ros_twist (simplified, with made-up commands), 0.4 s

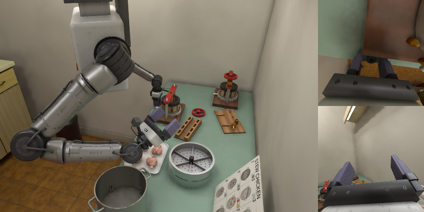R 199 -324 1256, 82 28 49, 28 -96 9, 94. L 353 441 834, 0 0 -100, -52 -86 0, 43. Base. Camera -6 -991 1757, 21 81 -54, 97 -25 0

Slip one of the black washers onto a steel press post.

right_twist: {linear: {x: 0.000, y: 0.000, z: 0.000}, angular: {x: 0.00, y: 0.00, z: 0.00}}
right_gripper: {position: 0.094}
left_twist: {linear: {x: 0.000, y: 0.000, z: 0.000}, angular: {x: 0.00, y: 0.00, z: 0.00}}
left_gripper: {position: 0.000}
cmd_vel: {linear: {x: 0.000, y: 0.000}, angular: {z: 0.000}}
